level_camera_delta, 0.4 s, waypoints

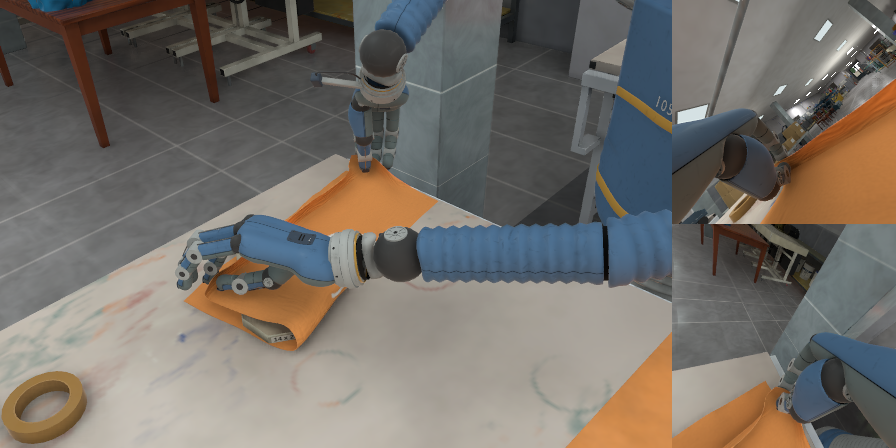R 24 686 1204, -7 99 -8, 9 8 99, 0, tips 27 74 196, 37 93 200, 7 88 198, -22 83 193. L -223 694 808, -69 73 2, 70 67 -24, 10, tips 34 -87 187, 38 -109 202, 7 -138 199, -22 -139 194. Camera 737, -3 58 82, 100 6 0

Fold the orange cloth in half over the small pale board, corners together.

R489509506500507497500t502522491i499483494m501495498r500501500 L488508512498499487490t501496498i500511497m500500500r500500500
